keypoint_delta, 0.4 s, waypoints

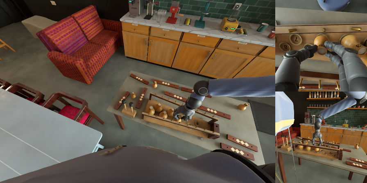R 340 812 313, 0 100 1, -93 0 37, 15, tips 0 -20 176, 15 18 178, -15 18 178. Base. Camera 934, 0 82 58, 100 1 0

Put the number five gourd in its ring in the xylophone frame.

R500514499487500507513500497t500510497i500493497m500489496 B500500500
